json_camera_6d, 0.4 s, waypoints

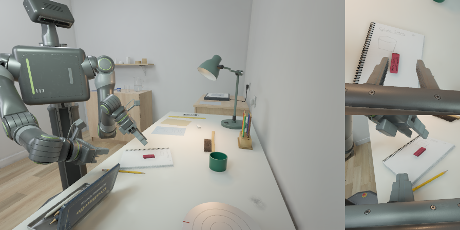R -254 135 674, 44 20 88, 84 26 -48, 0. L -125 112 791, 62 75 22, 21 11 -97, 50. Camera 406, 0 -97 -26
{"right": {"position": [-0.254, 0.135, 0.674], "rotation": [0.326, -0.944, 0.053, 0.838, 0.262, -0.478], "gripper": 0.000}, "left": {"position": [-0.125, 0.112, 0.791], "rotation": [0.752, -0.653, 0.088, 0.211, 0.112, -0.971], "gripper": 0.050}}

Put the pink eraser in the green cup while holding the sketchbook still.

{"right": {"position": [-0.253, 0.135, 0.674], "rotation": [0.326, -0.944, 0.053, 0.838, 0.262, -0.478], "gripper": 0.000}, "left": {"position": [-0.134, 0.114, 0.796], "rotation": [0.759, -0.650, -0.044, 0.160, 0.252, -0.955], "gripper": 0.050}}
